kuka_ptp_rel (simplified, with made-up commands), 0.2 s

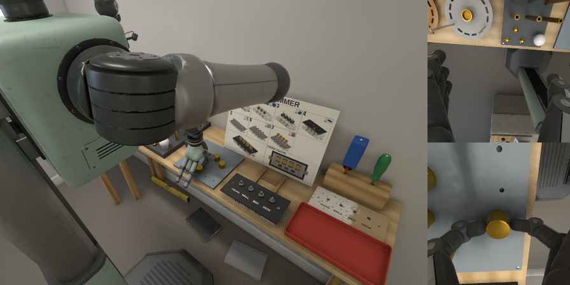R joints 77 9 -114 101 -67 -18 1, 373 -3 9, 0 0 -100, -100 0 0, 26, tips 0 -24 129, 23 103 129, 0 20 131, -23 102 129. L joints -8 126 13 128 -68 29 -130, 389 388 349, 0 0 -100, 0 -100 0, 126, tips 0 76 145, 23 -74 147, 0 -74 147, -23 -74 147. Torso joints 821. Base. Camera -64 -496 654, 58 54 -61, 64 -77 -6

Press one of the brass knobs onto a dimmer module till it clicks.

R: GRIP(10.5)
R: SET_thumb({thumb_x 0.0, thumb_y 5.2, thumb_z -1.7})
R: SET_index({index_x 0.0, index_y -3.2, index_z 2.8})
R: SET_middle({middle_x 0.0, middle_y -7.9, middle_z -3.6})
R: SET_ring({ring_x 0.0, ring_y -5.9, ring_z 4.9})
